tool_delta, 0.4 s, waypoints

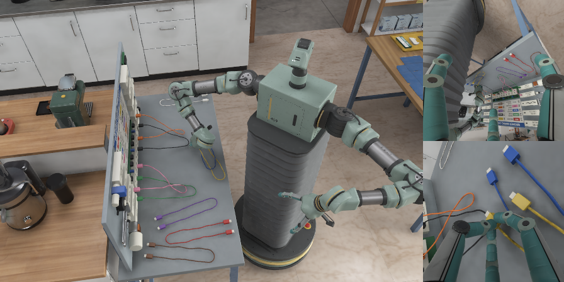R -150 1453 1312, -32 71 63, 33 70 -63, 4, tips 0 -2 140, 14 1 145, -14 3 146. L 284 1206 710, -41 85 34, -23 27 -94, 142, tips 0 82 147, 71 -41 147, -71 -41 147. Base. Camera 1491, -3 74 67, 100 4 0

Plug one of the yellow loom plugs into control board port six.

R493403477490499498510t500510494i470490479m530487478 L500500500
